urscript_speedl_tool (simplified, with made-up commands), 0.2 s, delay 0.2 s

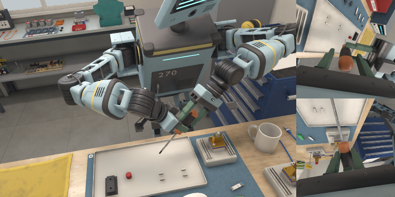R 76 559 560, 60 75 28, -42 0 91, 31. L 100 544 571, -65 70 -29, -64 -71 -28, 60. Base. Camera 740, -4 61 79, 100 7 0

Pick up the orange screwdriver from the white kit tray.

right: speedl(in_tool([0.000, 0.000, 0.000, 0.00, 0.00, 0.00]), a=5)
right: rq_move(220)
left: speedl(in_tool([0.001, 0.001, 0.001, 0.00, 0.00, 0.00]), a=5)
left: rq_move(115)
set_base([0.000, 0.000, 0.00])
